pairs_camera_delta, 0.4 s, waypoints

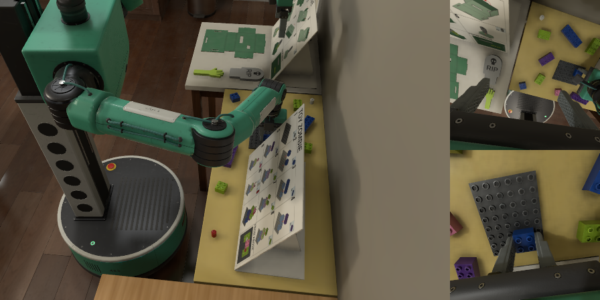R 149 -44 1405, 2 66 75, 99 7 -9, 31. L 185 -424 1349, 0 66 75, 0 75 -66, 110. Camera 1061, 0 -66 -75

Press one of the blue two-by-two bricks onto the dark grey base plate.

R: position x=+0 y=+8 z=+8 grip=-30 | L: position x=+0 y=+0 z=+0 rotation rx=+0.0 ry=+0.1 rz=+0.0
